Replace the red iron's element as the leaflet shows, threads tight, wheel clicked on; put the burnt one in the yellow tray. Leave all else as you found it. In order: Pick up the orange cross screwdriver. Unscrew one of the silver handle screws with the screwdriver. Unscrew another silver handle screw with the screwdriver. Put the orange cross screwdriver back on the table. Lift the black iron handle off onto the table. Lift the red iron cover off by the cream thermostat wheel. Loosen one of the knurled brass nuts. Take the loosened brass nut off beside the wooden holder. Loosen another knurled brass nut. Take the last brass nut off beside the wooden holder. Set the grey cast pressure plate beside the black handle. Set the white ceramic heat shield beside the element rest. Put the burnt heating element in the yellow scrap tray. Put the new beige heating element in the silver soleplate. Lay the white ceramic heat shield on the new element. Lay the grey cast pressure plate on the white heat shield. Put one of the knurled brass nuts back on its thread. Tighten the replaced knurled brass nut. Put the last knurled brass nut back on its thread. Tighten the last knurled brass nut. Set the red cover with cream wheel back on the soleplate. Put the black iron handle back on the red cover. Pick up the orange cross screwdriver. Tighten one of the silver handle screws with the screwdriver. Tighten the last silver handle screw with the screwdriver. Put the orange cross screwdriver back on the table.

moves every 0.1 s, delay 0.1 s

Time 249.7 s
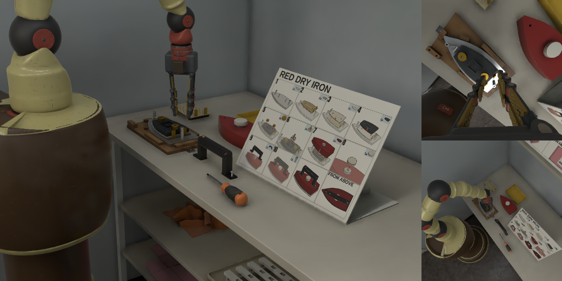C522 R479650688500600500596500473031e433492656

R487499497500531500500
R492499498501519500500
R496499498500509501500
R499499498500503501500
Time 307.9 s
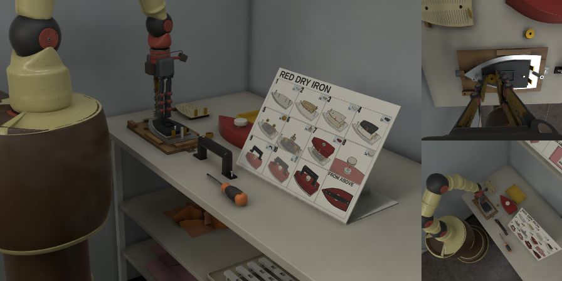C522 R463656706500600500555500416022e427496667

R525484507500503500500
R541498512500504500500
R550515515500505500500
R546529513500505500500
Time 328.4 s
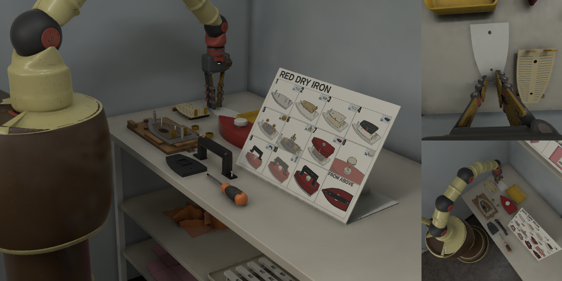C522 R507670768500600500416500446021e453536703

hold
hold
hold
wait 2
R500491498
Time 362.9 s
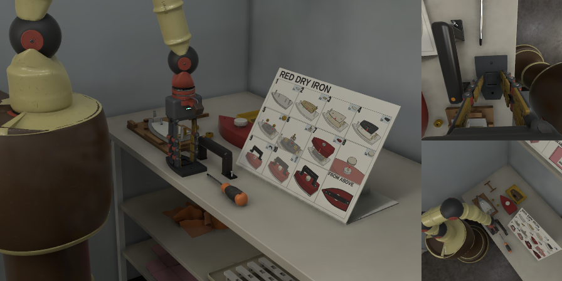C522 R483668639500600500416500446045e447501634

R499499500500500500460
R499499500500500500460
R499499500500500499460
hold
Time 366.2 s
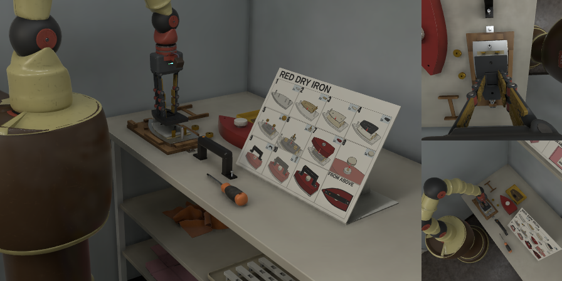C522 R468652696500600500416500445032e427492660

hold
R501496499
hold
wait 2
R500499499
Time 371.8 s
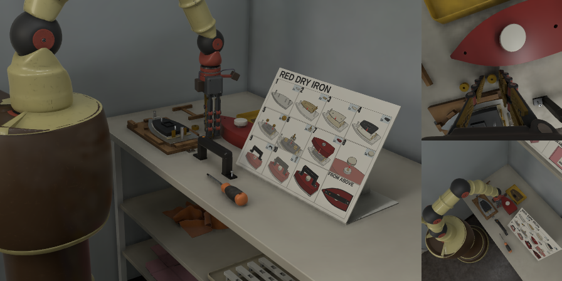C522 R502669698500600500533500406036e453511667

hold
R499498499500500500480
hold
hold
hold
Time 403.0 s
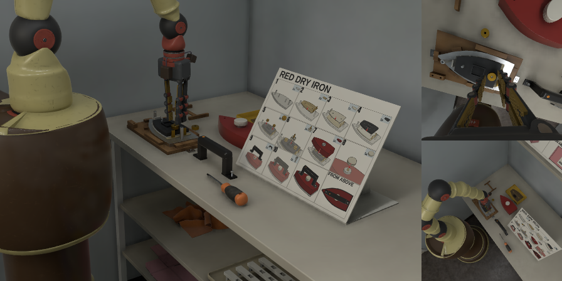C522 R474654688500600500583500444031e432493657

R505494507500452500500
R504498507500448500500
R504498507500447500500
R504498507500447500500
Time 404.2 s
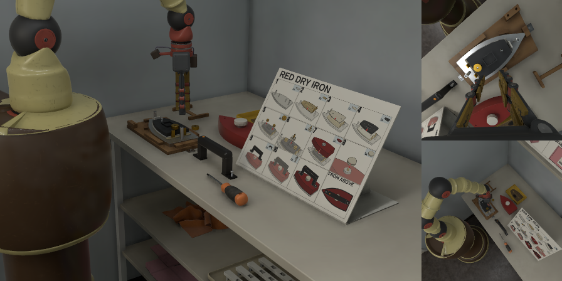C522 R480651698500600500491500600036e433494661

R504501506500447500500
R504501506500447500500
R504501507500448500500
R504500508500448499500
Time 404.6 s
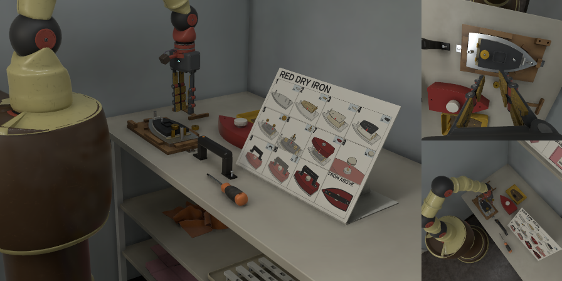C522 R482652701500600500422500563036e435496663

R504501507500447499500
R505501507500447500500
R505501507500448500500
R504501507500448500500
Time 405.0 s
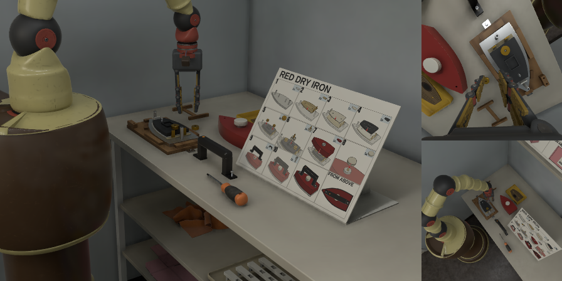C522 R484653705500600500401500488036e437498666

R504501507500447500500
R504502507501447499500
R504505507501448499500
R504508507500448500500
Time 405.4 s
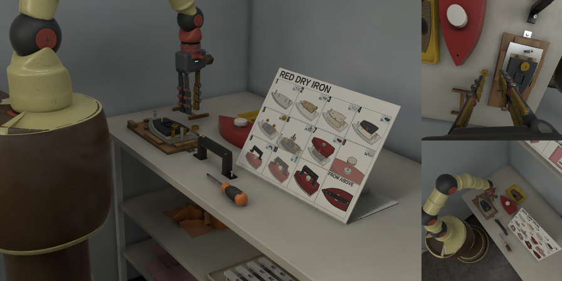C522 R486654709500600500439500421036e439500668

R504509507500448500500
R504510507500450500500
R503509506500454499500
R502506504500466499500
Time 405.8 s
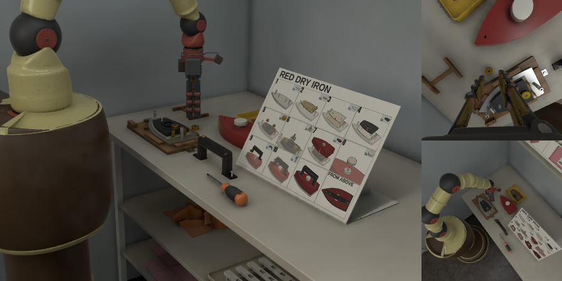C522 R488659712499600500512500401036e442504672

R501503501501479500500
R501500500501491500500
R501499499
R500499499500500500500
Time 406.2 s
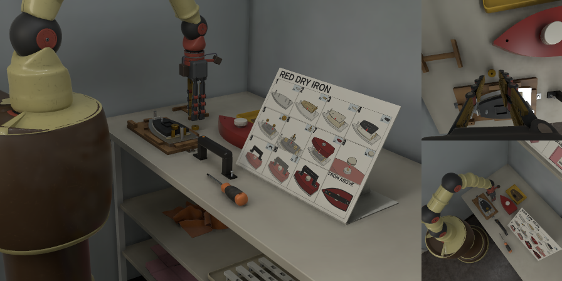C522 R489661714500600500546500411036e443505673

hold
R500500499
R501508500
R502517500
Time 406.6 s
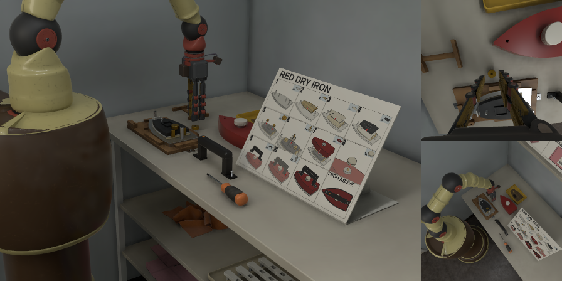C522 R489662714500600500546500411036e443506673

R501520499
R500515499
R499507499
hold
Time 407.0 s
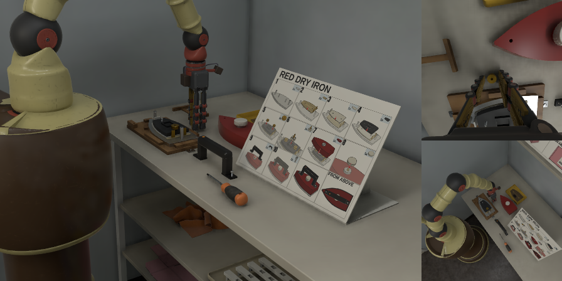C522 R490670714500600500546500411036e447511676

hold
R500498498500500499479
hold
hold
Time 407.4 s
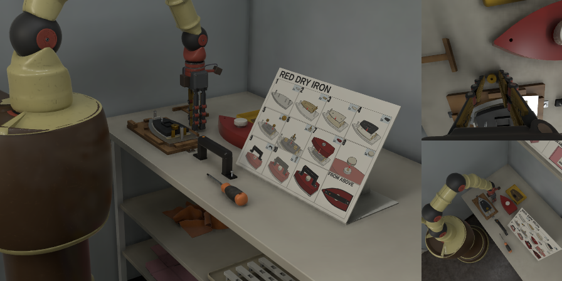C522 R490670714500600500546500411036e447511676

hold
hold
hold
hold
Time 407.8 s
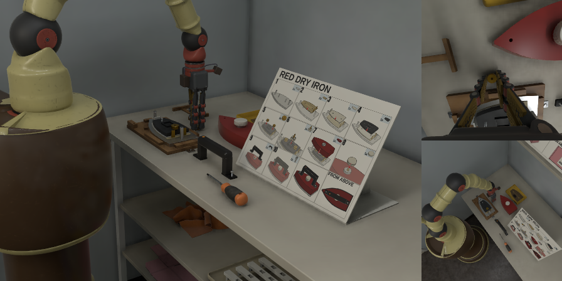C522 R490670714501600500546500411023e446511676

hold
R500499499500500500490
hold
hold
hold
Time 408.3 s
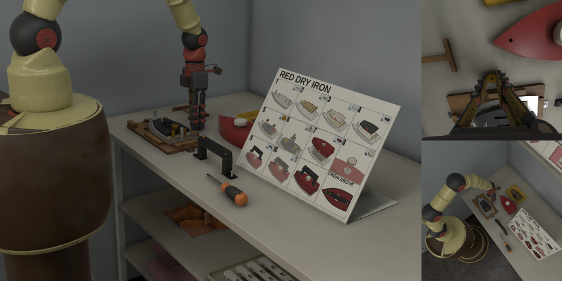C522 R490670714501600500546499411022e447511677

hold
hold
R500493499
R499486499
R494476497501499500500
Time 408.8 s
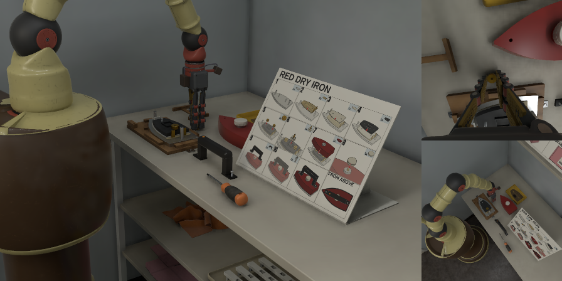C522 R490669714501600500546499411022e446511676

R487469494
R475465491500497501500
R464467488499496501500
R457475486499495501500
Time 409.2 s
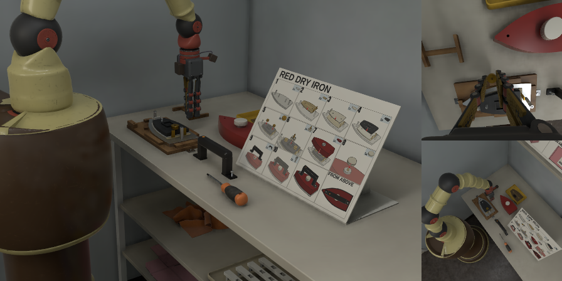C522 R484657712501600501548500412022e438501671

R456484486500495501500
R464496488500496501500
R475505491
R486509495499499501500
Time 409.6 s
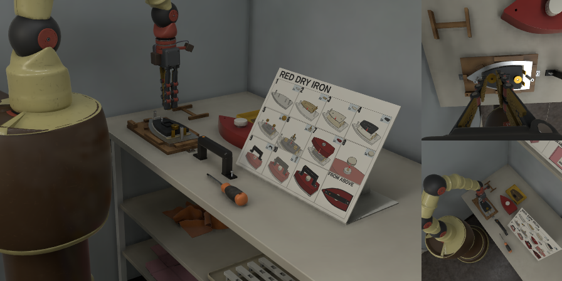C522 R466650707501600501554500416022e426493665

R495508498500499501500
R498504498
hold
hold
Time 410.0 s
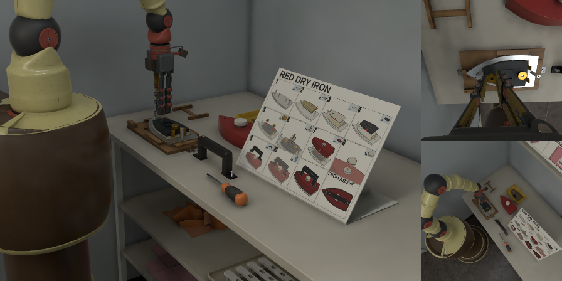C522 R463654706500600500555500417022e426494666

hold
hold
hold
R501498499
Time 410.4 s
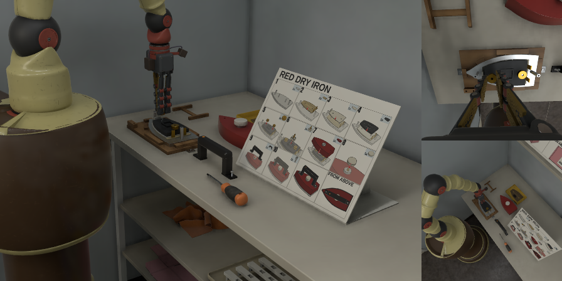C522 R462654706500600500555500417022e426494666

hold
R501498499
hold
hold
hold
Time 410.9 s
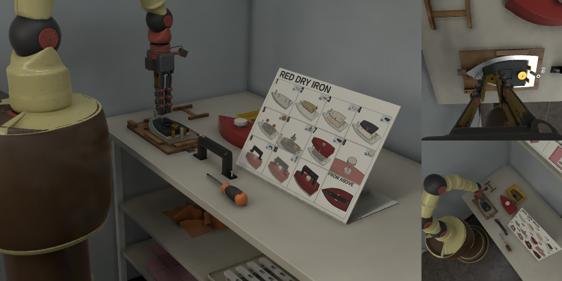C522 R463654706500600500555500417022e426494666

R500501498
R500503498
R500505499
R501505499
R500504499
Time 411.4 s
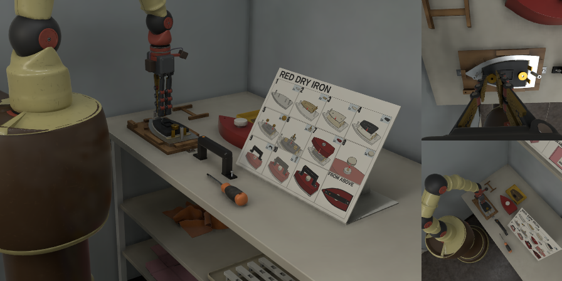C522 R463655706500600500555500417022e427495667

R500502498
hold
hold
R500498499
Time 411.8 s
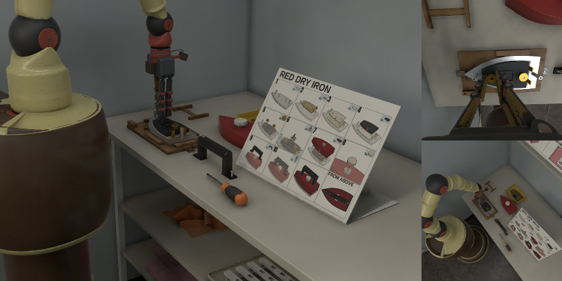C522 R463656706500600500555500417022e428496667

R500494499
R500491499
R500491498
hold
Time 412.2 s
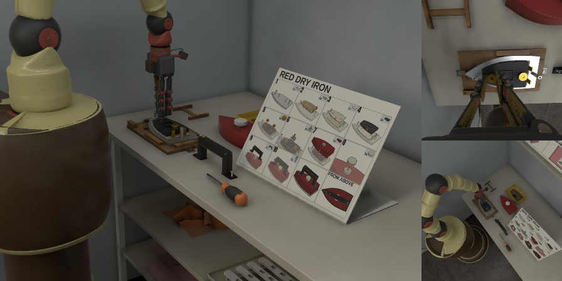C522 R463655706500600500555500417022e427495667

R500497499
hold
hold
R500502499
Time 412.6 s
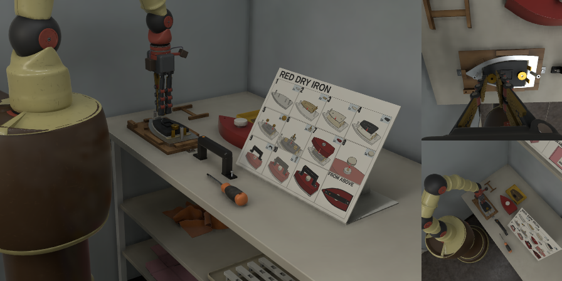C522 R463654706500600500555500417022e426494666

R500505498
R500506498
R500504499
hold
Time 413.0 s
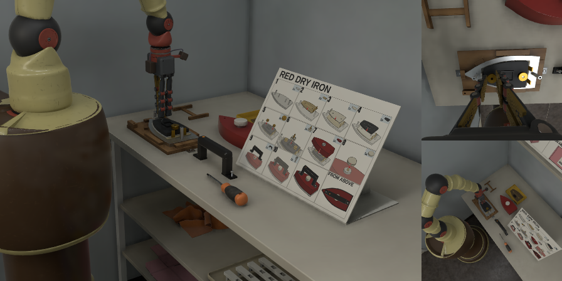C522 R463656706500600500555500417022e428496667

R499501499
hold
hold
R500502498
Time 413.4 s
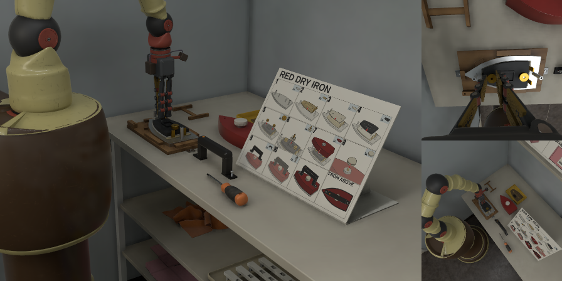C522 R463657706500600500555500417022e428496668

R500504498500504500500
R500503499500523500500
R501500499500543500500
R501500499500553500500
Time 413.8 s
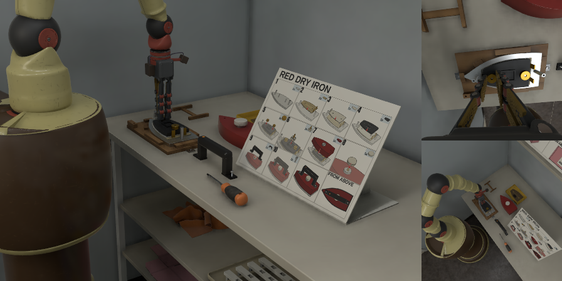C522 R463658706500600500542500409022e429497668

R501500499500555500500
R501500499500555500500
R500500499501556500500
R500500499501556500500
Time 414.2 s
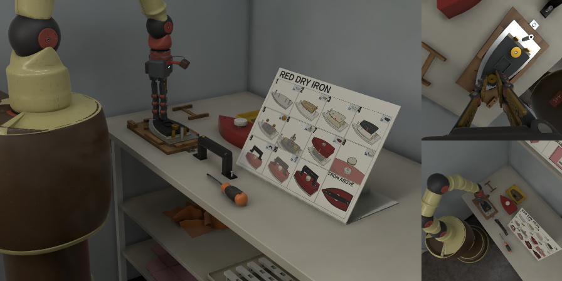C522 R463658706500600500464500407022e429497668

R500499499500555500500
R500499499500555500500
R500499499501555500500
R500499499501554500500
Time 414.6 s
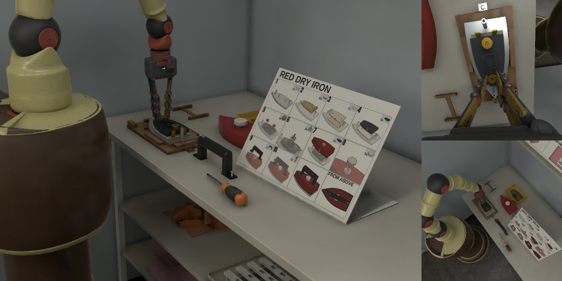C522 R463658705500600500407500464022e429497668

R500499499501554500500
R500499499501555500500
R500499499501555500500
R500499499501555500500
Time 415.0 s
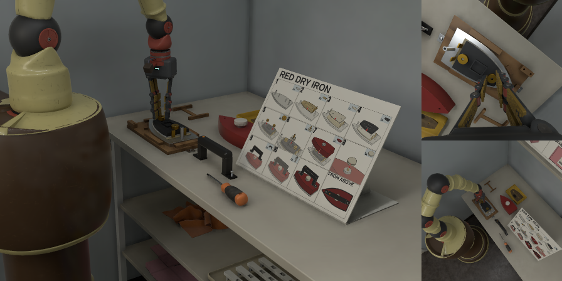C522 R463658705500600500410501544022e428497668

R500499500501554500500
R500499500501554500500
R500499500501555500500
R500499500501555500500
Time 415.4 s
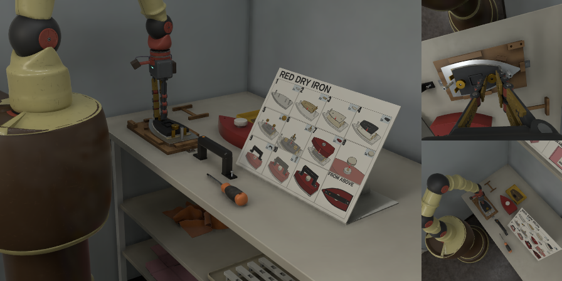C522 R463659705500600499472501596022e428497669

R500499500502555500500
R500499500502555500500
R500499500501554500500
R500498500501554499500
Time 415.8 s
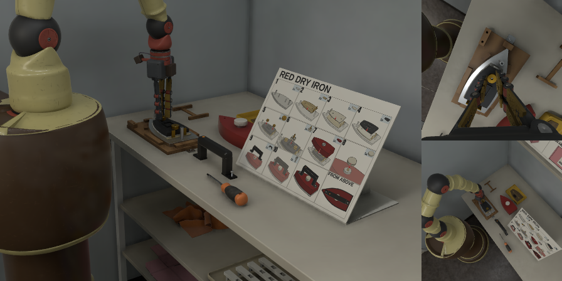C522 R463659705500600499552501585022e429497668

R500498500501555499500
R501498500501555500500
R501498500501555500510
R501498500501555499508
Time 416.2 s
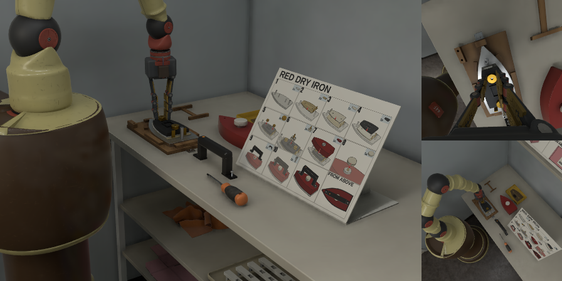C522 R463659705500600499598501520022e429497668

R501498500501547499500
R501498499501508500500
R499499498500468500500
R499499498500449500500
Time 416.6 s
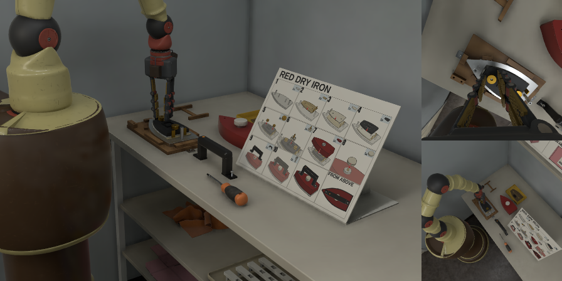C522 R463659706500600500594500467030e429497668

R499498498500445500500
R500498498500445500500
R500499499500445499500
R500499499500445499500
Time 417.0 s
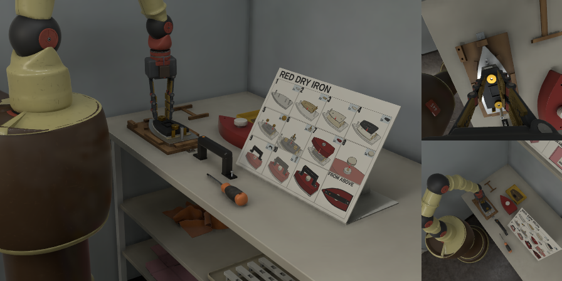C522 R463658706500600500590500544030e428497668

R500498499499446500500
R500498499499446500500
R500499499500445500500
R500499498500445500500
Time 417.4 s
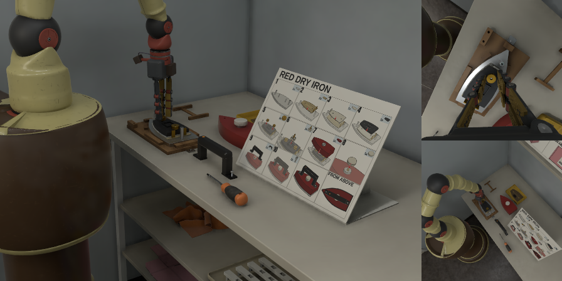C522 R463658706500600500528500596030e428497668

R500498498500445500500
R500498499500445500500
R500499499500446500500
R500499499500446500500
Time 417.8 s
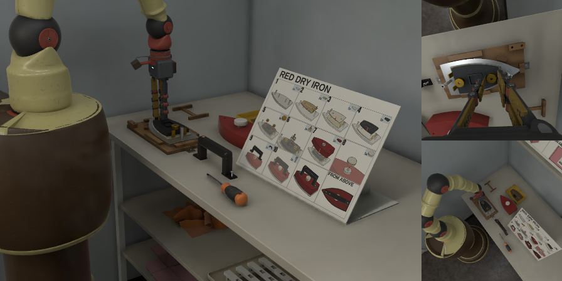C522 R463658706500600500448500585030e428497668

R500498498500445500500
R500498498500445499500
R500499499500446499500
R500499499499446500500
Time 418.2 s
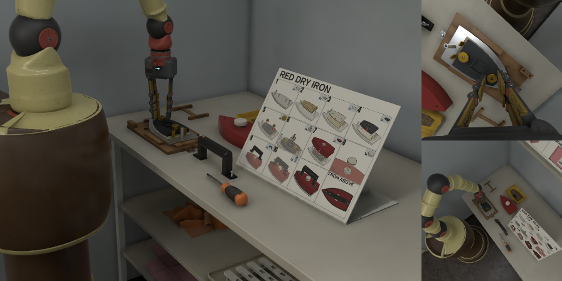C522 R463658705500600500402500520030e428497668

R500499499499445500500
R500498499500445500500
R499498498500445500500
R500498498500446499500
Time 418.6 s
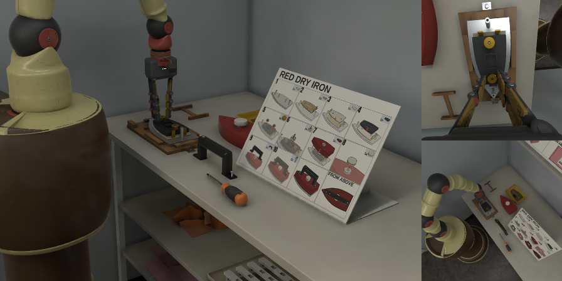C522 R463659706500600500419500441030e429497668

R500499499500446499500
R500499499500445500500
R500498499500445500485
R500498499500446500500
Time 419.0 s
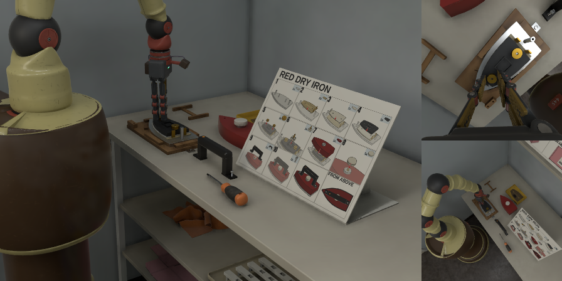C522 R463659705500600500489500401030e429497669

R500498499500449500500
R500499499500468500500
R500499499500489500500
hold
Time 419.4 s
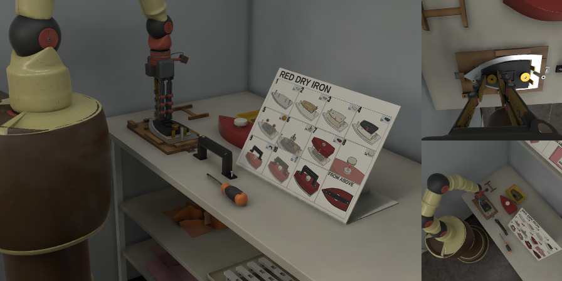C522 R463659706500600500554500416027e429497668

hold
hold
hold
R500498499500523500490
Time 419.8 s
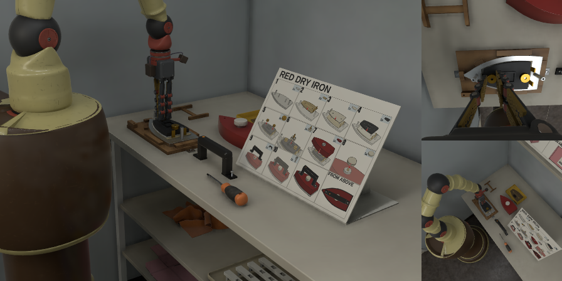C522 R463659706500600500555500417022e429497669

R500498499501546500500
R500498499501554500500
R500498499500555500500
R500498499500555500500
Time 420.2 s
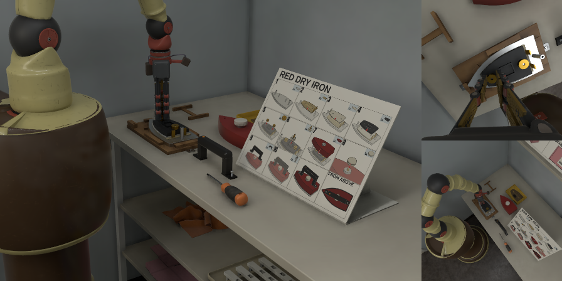C522 R463659706500600500494500400022e429497669

R500498499501555500500
R500498499501555500500
R500498499501555500500
R500498499501554500500
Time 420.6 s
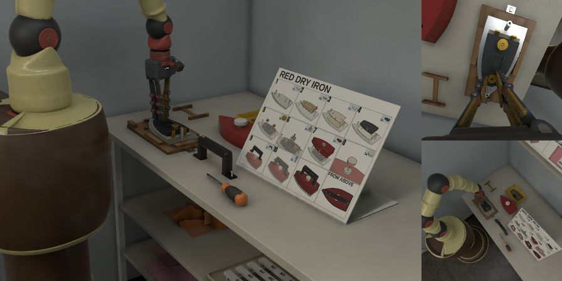C522 R463659705500600500422500437022e428497669

R500498499501554500500
R500498499501555500500
R500498499501555500500
R500498500501555500500
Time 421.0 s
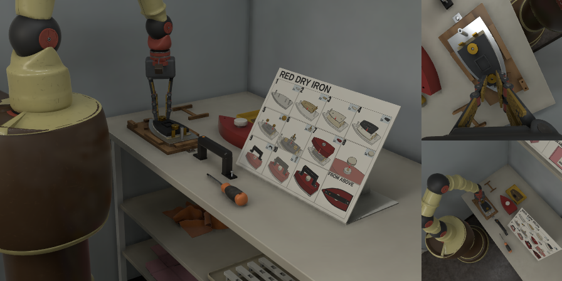C522 R463659705501600500400501505022e428497668

R500498500501555500500
R500498500501554500500
R500498500501554500500
R500498500502555500500
